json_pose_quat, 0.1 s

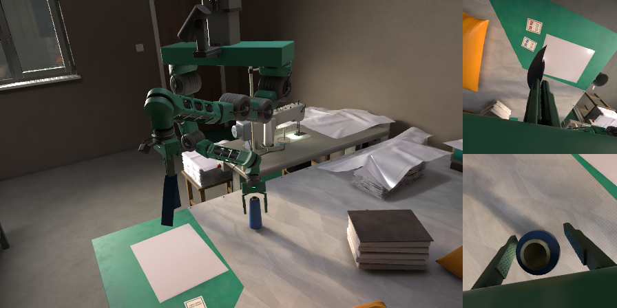R 191 198 799, 46 25 -85, 47 -88 0, 88. L 655 107 1208, 0 0 -100, -51 -86 0, 2. Base. Camera 1448 742 1727, -81 -42 -41, -43 90 -6
{"right": {"position": [0.191, 0.198, 0.799], "rotation": [0.065, -0.933, -0.235, -0.265], "gripper": 0.088}, "left": {"position": [0.655, 0.107, 1.208], "rotation": [0.000, 0.964, -0.267, 0.000], "gripper": 0.002}, "base": [0.000, 0.000, 0.000]}

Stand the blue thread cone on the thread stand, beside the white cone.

{"right": {"position": [0.191, 0.198, 0.800], "gripper": 0.048}, "left": {"rotation": [0.000, 0.964, -0.266, 0.001], "gripper": 0.005}}
